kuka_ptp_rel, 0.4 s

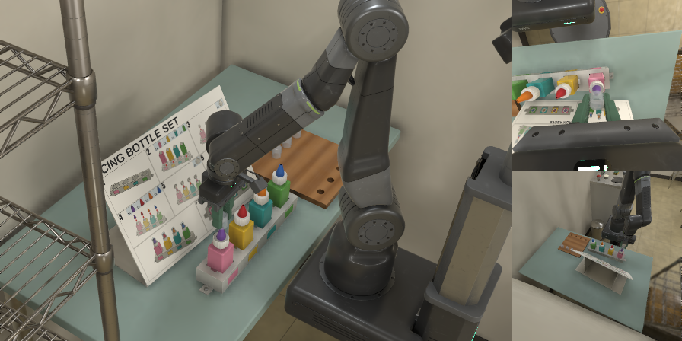R joints -34 16 118 0 46 35, 340 114 185, 0 0 -100, 2 100 0, 25. Torso joints 487. Base. Camera -210 1024 1242, 35 -67 -65, -86 -51 6

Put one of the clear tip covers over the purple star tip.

PTP_REL {A1 0.08, A2 1.34, A3 0.58, A4 0.01, A5 -1.92, A6 -0.10}
GRIP(0.0)
